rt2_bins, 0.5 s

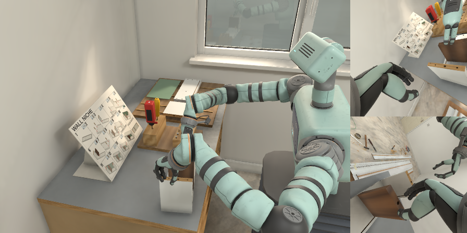R 504 81 194, 32 7 -95, -17 98 2, 33, tips 13 17 104, 20 62 106, 5 62 105. L 498 297 264, 0 0 -100, -94 34 0, 20, tips 12 -23 104, 20 -55 105, 6 -56 106. Base. Camera 295 938 912, 22 -82 -52, -97 -25 -2

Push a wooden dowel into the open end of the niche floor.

0 134 104 122 132 133 103 183 129 132 129 128 123 128 128 123 128 128 128 128 128 128 128 190 128 128 128 128 128 128 128 128 128 128 128 128
